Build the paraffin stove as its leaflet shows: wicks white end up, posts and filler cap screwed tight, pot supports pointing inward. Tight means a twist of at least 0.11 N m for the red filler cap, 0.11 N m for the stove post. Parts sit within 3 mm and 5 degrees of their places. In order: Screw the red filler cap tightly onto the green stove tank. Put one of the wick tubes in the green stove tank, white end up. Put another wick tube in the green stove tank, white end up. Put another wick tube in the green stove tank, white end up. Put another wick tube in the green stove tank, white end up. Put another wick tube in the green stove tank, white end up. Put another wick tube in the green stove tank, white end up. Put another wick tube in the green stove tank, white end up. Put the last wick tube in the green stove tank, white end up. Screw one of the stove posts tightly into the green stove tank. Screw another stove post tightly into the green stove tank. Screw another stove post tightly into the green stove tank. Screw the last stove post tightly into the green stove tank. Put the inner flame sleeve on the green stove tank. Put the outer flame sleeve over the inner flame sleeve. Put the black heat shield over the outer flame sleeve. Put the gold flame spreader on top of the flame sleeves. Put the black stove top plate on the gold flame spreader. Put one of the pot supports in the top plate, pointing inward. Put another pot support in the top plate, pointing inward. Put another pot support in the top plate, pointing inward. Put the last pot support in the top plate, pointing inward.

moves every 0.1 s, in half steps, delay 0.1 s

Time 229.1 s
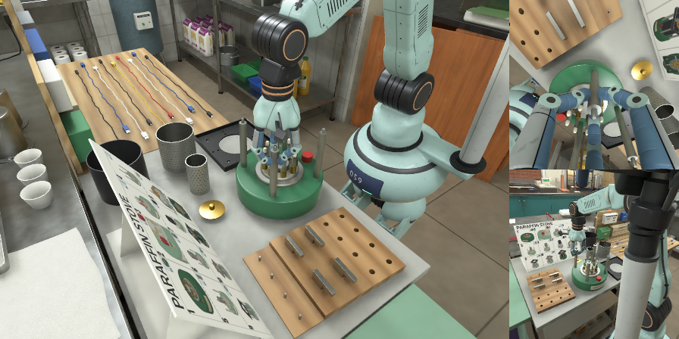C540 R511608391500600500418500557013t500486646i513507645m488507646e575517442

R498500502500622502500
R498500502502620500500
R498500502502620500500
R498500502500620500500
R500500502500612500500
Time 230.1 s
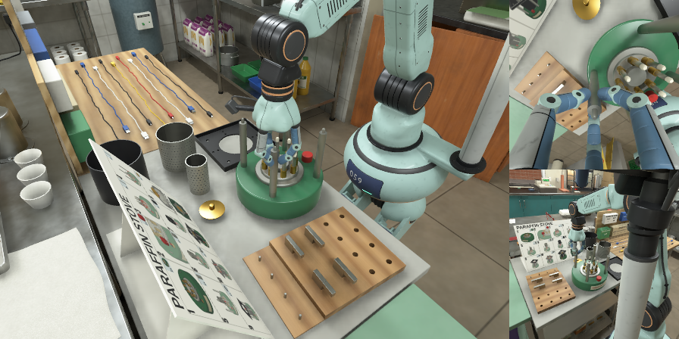C540 R511608390500600500565500576013t500486646i513507645m487507646e575517442

R500498502500490500500t500503499i497499499m503498499
R500498502500448500500t500499500i501501500m499501500
R500500502500404500500t500497500i503501500m498502500
R500500500500384500500i503501500m498502500
R500500500498382500500i502501500
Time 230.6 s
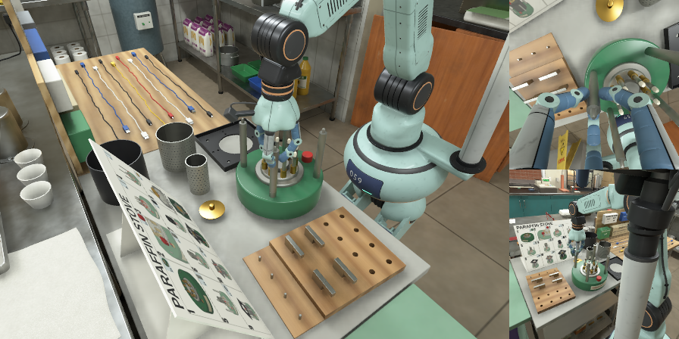C540 R511607391500600500523500597018t500483647i515508645m485508646e575516442

R500500500498380500500i500500499m499501500
R500500500500378500500t500498500i500501500
R500500500500378500500i500500501m499501500
R500500500500382500500i501501501
R500500500500382500500t500499500
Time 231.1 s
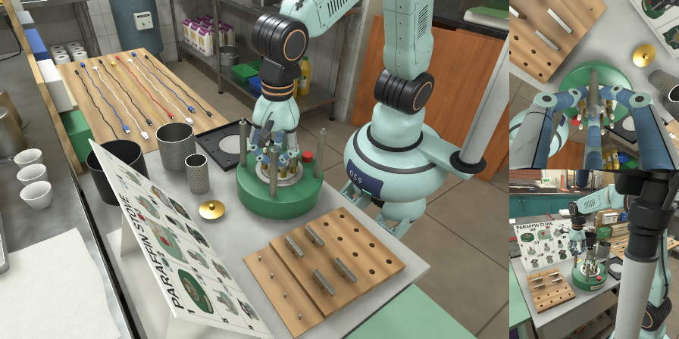C540 R511607391500600500422500563022t500481646i516509646m483509647e575516442

R500500500498380500500i501501500
R500500500498378498500
R500500500500378500500
R500500500500382500500
R500500500500380500500
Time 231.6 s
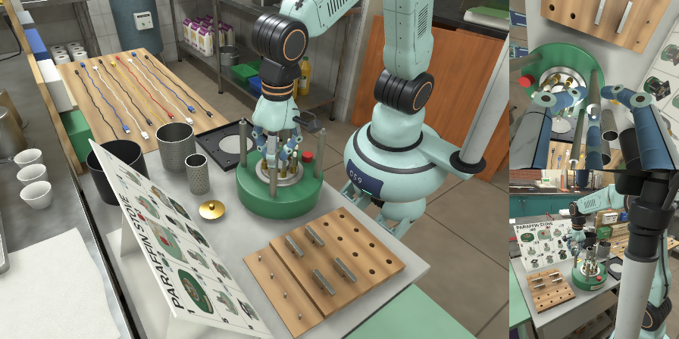C540 R511607391500600500410500456023t500480646i517510646m483510647e575516442

R500500500500382500500
R500500500500380500500
R500500500500382500500
R500500500500380500500
R500500500500378500500
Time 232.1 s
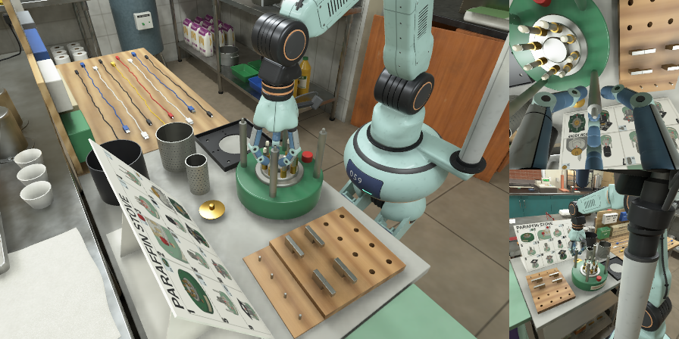C540 R511607391500600500500500400023t500480646i517510646m483510647e575516442

R500500500500380500500
R500500500500378500500
R500500500500388500500t500505500i497498500m505498500
R500500500500430500500
R500500500500476500500t500505500i497498500m505497500
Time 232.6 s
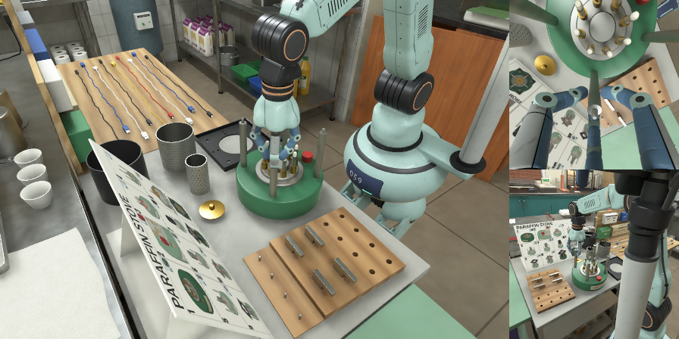C540 R511607391500600500587500450019t500483646i516509646m485509647e575516442

Rt500505500i497498500m501499499
Rt500499500i496498500m500500499
Rt500503498i497498498m505497497
Rt500507497i493496496m511493495
Rt500508496i492495495m512493494
R500500500500508500500m511494495
R500500500500550500500m510494495
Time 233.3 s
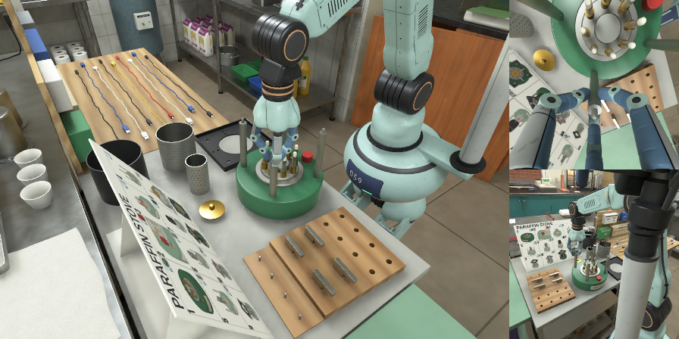C540 R511607391500600500589500453013t500486646i513507646m487508646e575516442

R500500500500594500500
R500500502500614500500t500508497i491496496m510493495
R500500502500618500500t500509496i489496494m511492494
R500500500500622500500t500510495i488495493m512491493
R500500500500620500500i487494493m513490492
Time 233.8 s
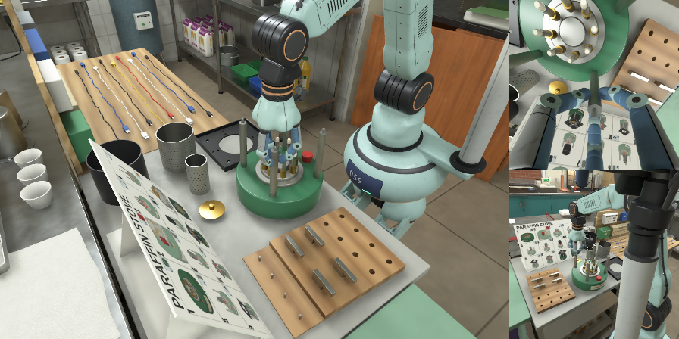C540 R511608391500600500528500404013t500486646i513507646m488508646e575516442

R500500500500618500500
R500500500500618500500
R498500500500620500500
R498500500500622500500
R500500500500620500500
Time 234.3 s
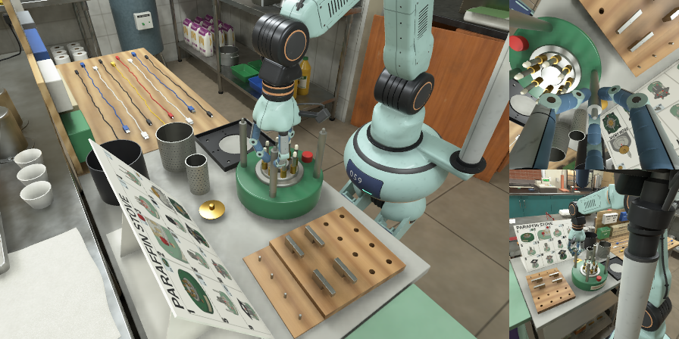C540 R511608391500600500419500442013t500486646i514507646m488507646e575516442

R500500500500618500500
R498500500500622500500
R498500500500622500500
R498500500500620500500
R500500500500620500500
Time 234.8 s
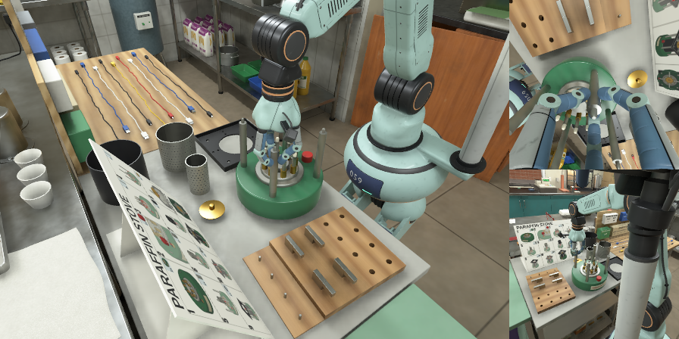C540 R511608391500600500408500538013t500486646i513506646m488507646e575517442

R500500500500620500500i487496494m512492493
R498500500500618500500
R498500500500618500500
R500502502502620500500
R500502502502620500500
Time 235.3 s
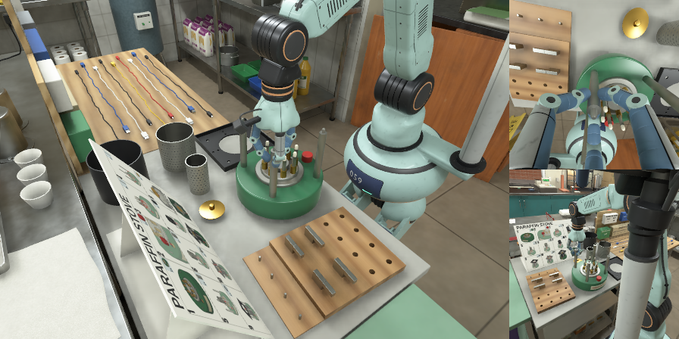C540 R511608390500600500494500600013t500486646i512507646m487507646e575517442

R500502500500610500500
R500500500500570500500
hold
R500502500500504500500t500509496i490496495m511492494
Rt500507497i492497496m509493496
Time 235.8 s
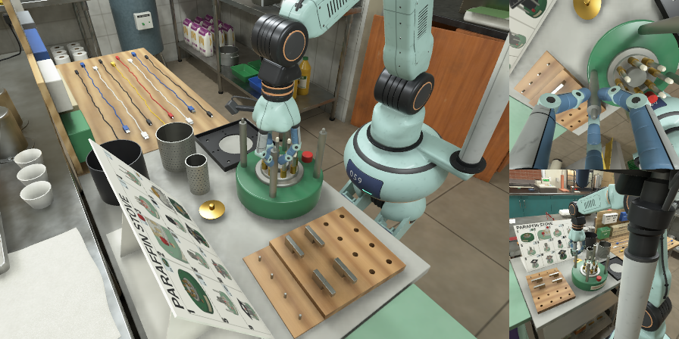C540 R511608391500600500564500576013t500486646i512507646m487507646e575517442

Rt500508496m509493495
Rt500507497i493497496m508495496
R500500502t500502499i497499499m503498499
R500498502500492500500t500499500i501500500m499500500
R500500500500450500500t500497500i503502500m497501500
R500500500500404500500t500497500i503502500m497502500
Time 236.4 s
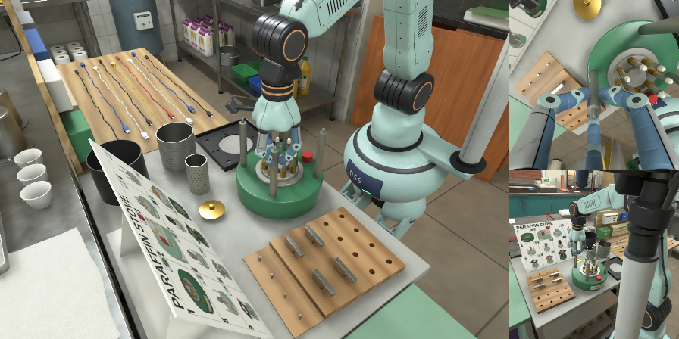C540 R511608391500600499563500578015t500484647i513507646m486507647e575516442

R500500500500386500500
R500500500500380500500m498502500
R500500500500378500500t500499500
R500500500498378500500t500499500
R500500500498380500500t500499500i501501501
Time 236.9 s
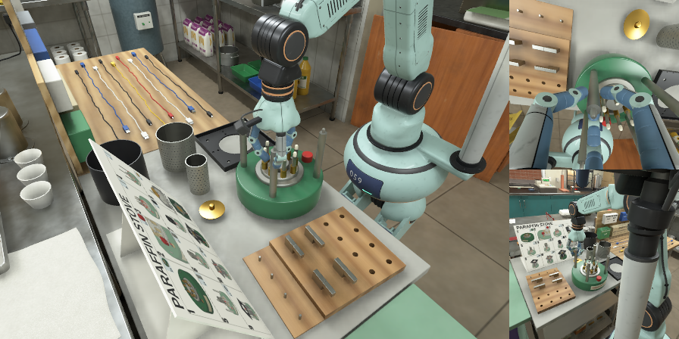C540 R511608391500600500468500595022t500481647i516509646m483510647e575517442

R500500500500382500500
R500500500500378500500
R498500500500378500500
R498500500498378500500
R500500500498380500500
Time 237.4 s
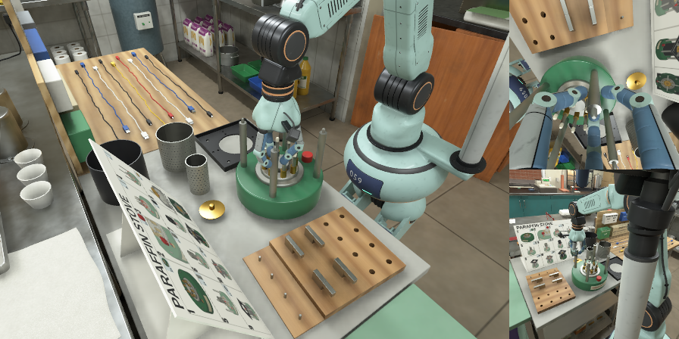C540 R511608391500600500400500500024t500480647i517510647m482510647e575516442

R500500500500382500500
R500500500500382500500
R500500500500382500500
R500500500500380500500
R500500500500378500500
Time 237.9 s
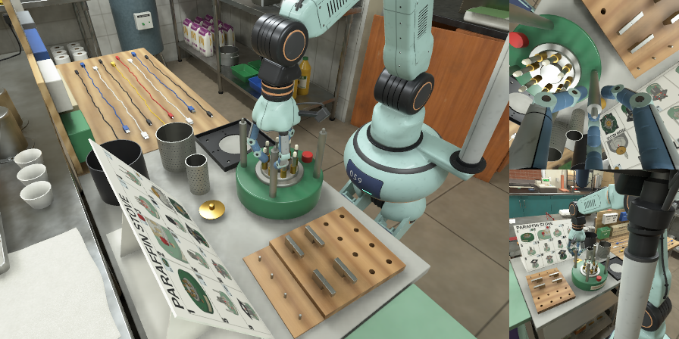C540 R511608391500600500446500416024t500480647i517510647m482510647e575516442

R500500500500378500500
R500500500500382500500
R500500500500382500500
R500500500500380500500
R500500500500388500500t500505500i495497500m505497500
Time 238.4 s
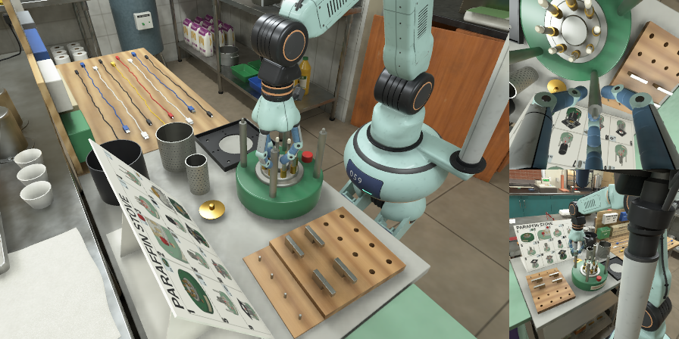C540 R511608391500600500553500415024t500480647i517510647m482510647e575517442

R500500500500428500500
Rt500505500i495497500m505497500
Rt500505500
R500500500500500500500t500502499i496498498m504498498
Rt500505497i491494495m510495495
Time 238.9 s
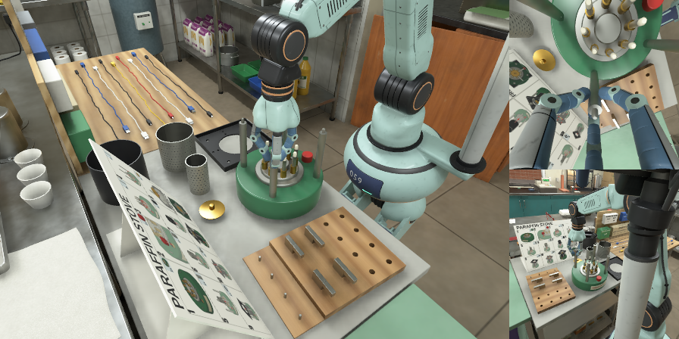C540 R511608391500600500589500454015t500486647i514508648m486508648e575517442

Rt500509495i486491492m515492492
Rt500510494i485491491m515492491
R500498500500508500500t500510495
R500498500500550500500
R500498502500594500500
R500498502500614500500
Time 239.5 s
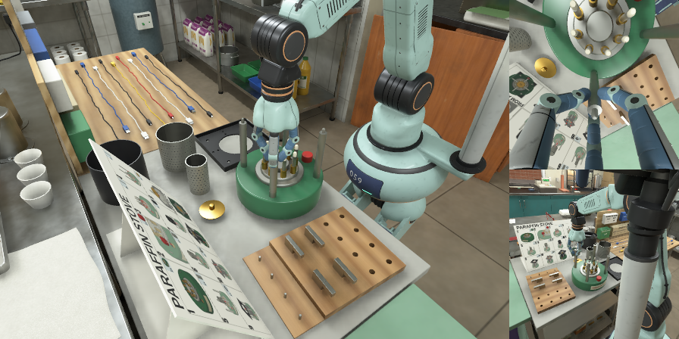C540 R511608391500600500575500433013t500486646i513507647m487507647e575517442

R500500500500620500500
R500500500502620500500
R500498500502620500500
R500500500500622500500
R500500500500622500500
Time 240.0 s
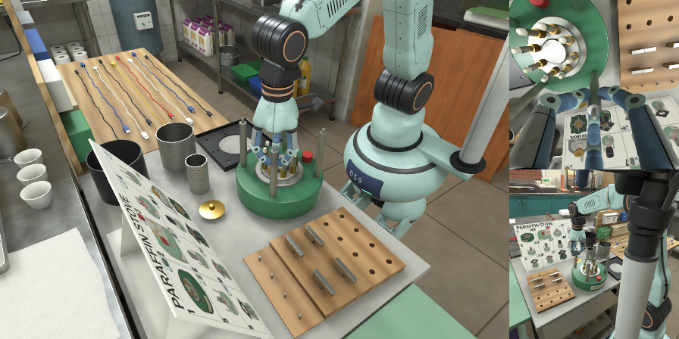C540 R511608391500600500473500404013t500486646i513507647m488507647e575517442

R500500500500620500500i485494491
R500500500500620500500
R500500500500620500500
R498500500502618500500
R498500500502620500500
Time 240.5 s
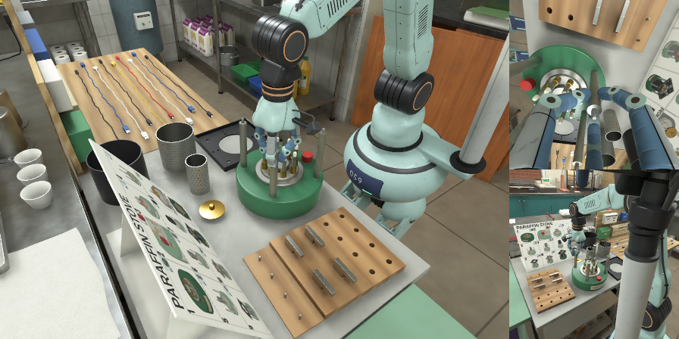C540 R511608391500600500401500483013t500486646i513507646m488507646e575516442

R498500500500620500500
R500500502500622500500
R500500502500622500500
R498500500502620500500
R498500502502618500500i485494493m513492493
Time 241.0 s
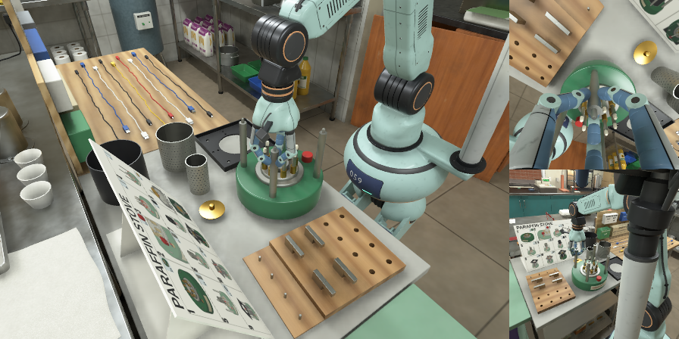C540 R511608391500600500442501582013t500486646i513507646m488507646e575517442

R498500502500618502500
R500500502500618502500
R500500502502618500500
R500500502502614498500
R500500502500570500500
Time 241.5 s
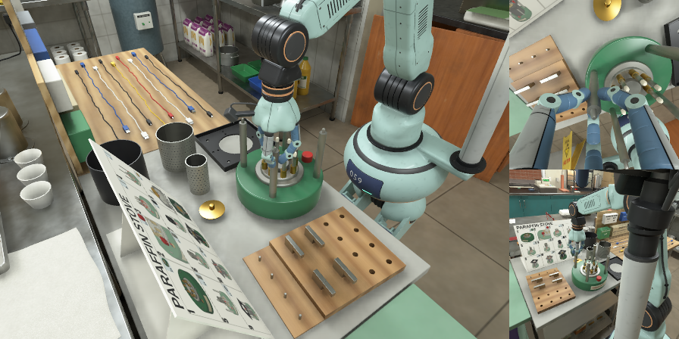C540 R511608391500600500556500583013t500486646i512507647m487506647e575517442

R500500502500524500500
R500500500500504500500
hold
hold
Rt500508496i489495494m511495494
R500498502500492500500t500503499i496498498m504498498
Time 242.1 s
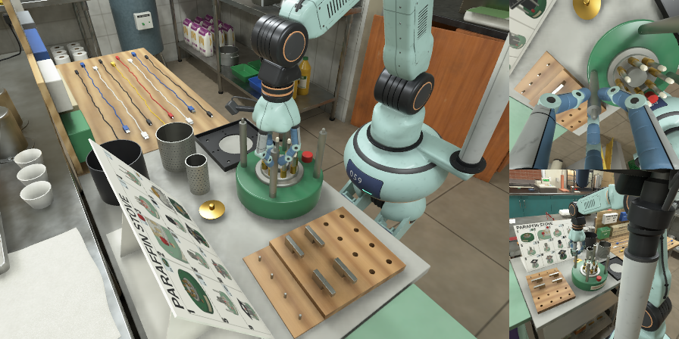C540 R511608391500600500565500576013t500486646i512507647m487506647e575517442

R500498502500452500500t500499500i501501500m499501500
R500498500500408500500t500497500i503501500m498502500
R500500500500386500500t500496500i504502500m497503500
R500500500500384500500
R500500500500384500500i503501500
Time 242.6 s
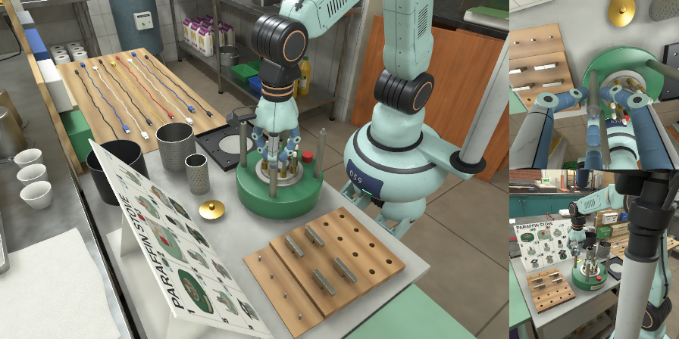C540 R511608391500600500503500600020t500482647i515509647m483508647e575517442

R500500500498380500500
R500500500498384500500t500499500m500501500
R500500500500386500500
R500500500500384500500
R500500500500382500500
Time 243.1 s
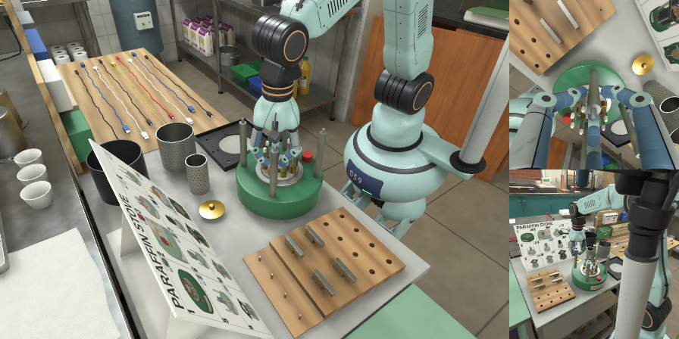C540 R511608391500600500412500548024t500480647i517510647m482510647e575516442

R500500500500382500500
R500500500500384500500m500500499
R500500500500380498500
R500500500500384498500
R498500500498384500500
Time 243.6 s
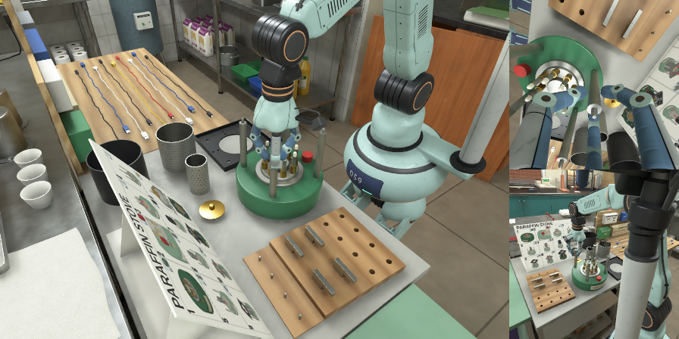C540 R511608391500600500424500435024t500480647i518510647m483510646e575517442

R500500500498384500500
R500500500500382500500
R500500500500382500500
R500500500500382500500
R500500500500384500500
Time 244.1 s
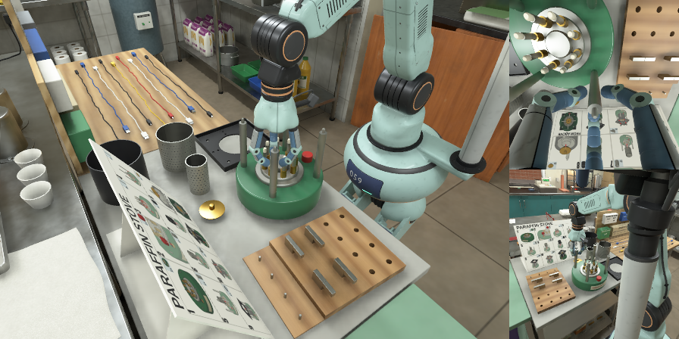C540 R511608391500600500523500403024t500480647i518510647m483510646e575517442

R500500500500382500500
R500500500500382500500
R500500500498384500500
R500500500498382500500
R500500500500384500500
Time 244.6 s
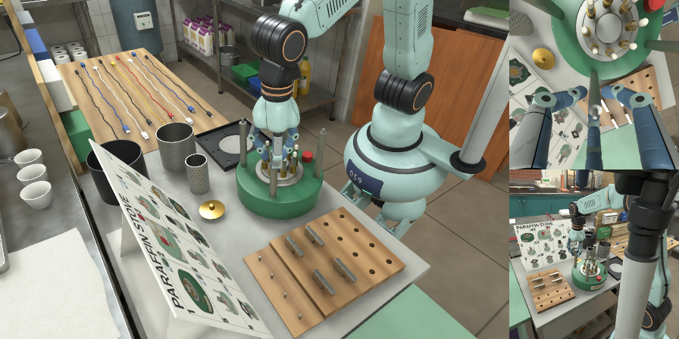C540 R511608391500600500594500465024t500480647i518510647m483510646e575517442

R500500500500390500500t500505500i495498500m504498500
R500500500500430500500
Rt500505500i495497500
Rt500505500i495497500m504498500
Rt500504498i494496497m505497498
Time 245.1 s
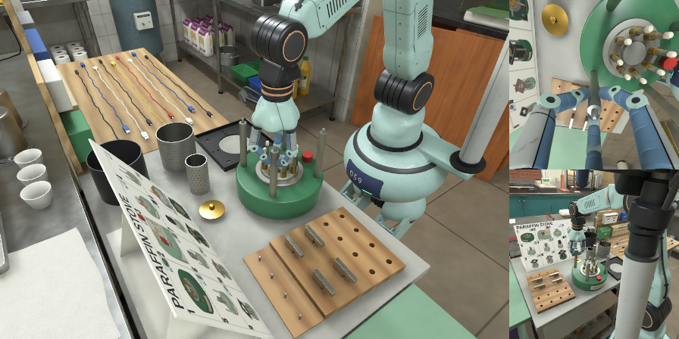C540 R511608391500600500596500528015t500485647i513508647m485508647e575517442

Rt500514492i482490488m518490489
Rt500522486i472484478m528484479
Rt500525484i470483474m531483475
R500498500500508500500t500524485i470483475m530483476
R500498500500548500500i471483476
R500498500500592500500t500523485
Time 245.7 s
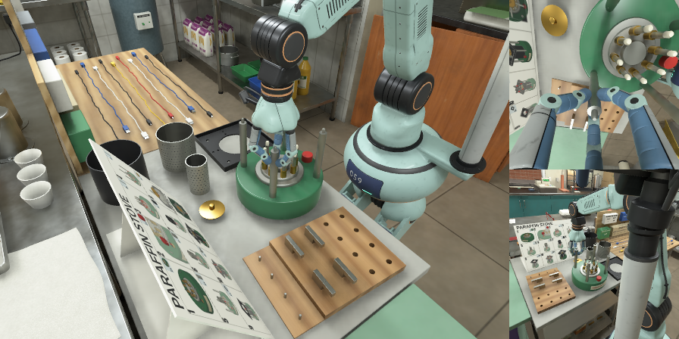C540 R511608391500600500597500526011t500487646i511507646m487507646e575517442

R500498500500612500500
R500498500500614500500
R500498498500616500500
R500498498502618500500
R500498500502616500500
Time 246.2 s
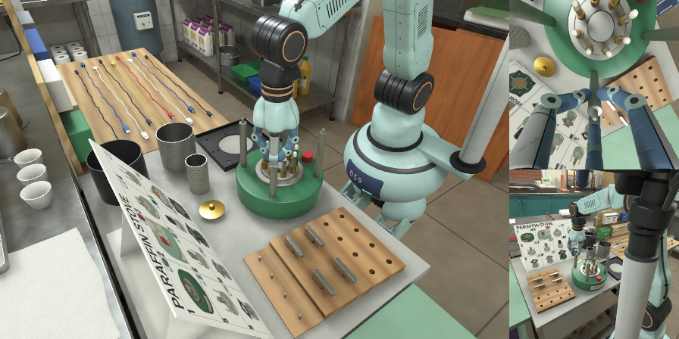C540 R511608391500600499575499434011t500487645i512506646m488508646e575517442

R500498500500618500500
R498500500500616500500i469485476m528482477
R498500500502618500500
R498500500502616500500
R498500500500616500500
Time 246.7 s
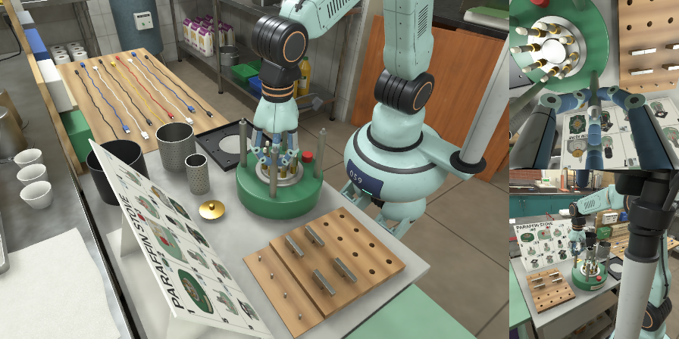C540 R511608391500600500476500403011t500487645i512506646m488508645e575517442

R498500500500618500500
R498500500500616500500
R498500500502618500500
R498500502502616500500
R498500502500616500500
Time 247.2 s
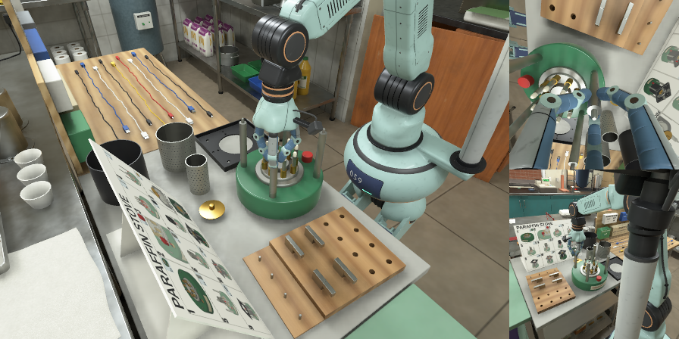C540 R511608390500600500403500477011t500487645i512506646m488508645e575517442

R498500502500608500500i469486475m528481477
R498500502502568500500
R498500502502524500500
R500500502500504500500
Ri469487476
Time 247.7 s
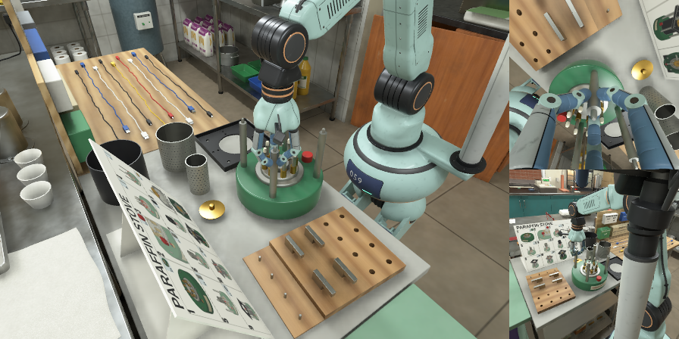C540 R511608390500600500413500549011t500487646i512506646m487507645e575517442

R498500502500502500500
R498500502500518500500
R500500502500534500500
R500500502500542500500
R500500502500542500500
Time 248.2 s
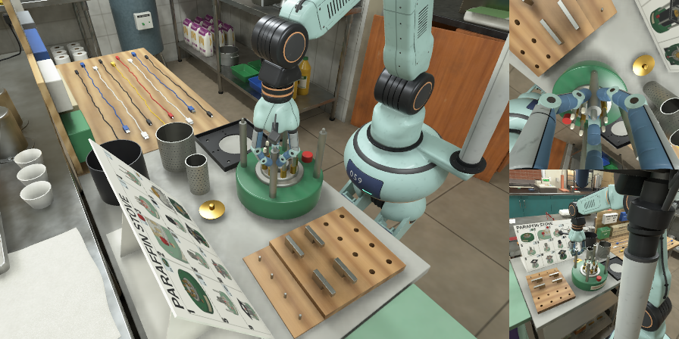C540 R511608390500600499423500563011t500487646i511506646m487507645e575517442

R500500502502542500500
R500500502502544500500
R500500502500544500500
R500500502500544500500
R500500502500542500500
